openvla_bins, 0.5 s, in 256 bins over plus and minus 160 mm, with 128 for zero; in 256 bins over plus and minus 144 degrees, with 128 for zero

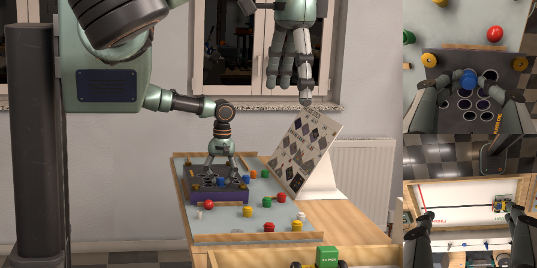R 133 -70 803, -3 97 23, -12 -23 97, 126, tips 0 -75 146, 12 74 147, -12 74 147. L 63 153 1809, -3 97 22, -99 0 -12, 24, tips 0 22 145, 12 -19 146, -12 -21 146. Base. Camera 649, 2 -97 -23

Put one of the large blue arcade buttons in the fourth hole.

128 128 128 128 128 128 255 128 128 128 128 128 128 128 128 128 128 129 128 128 128 128 18 128 128 128 128 127 129 128 128 128 128 128 128
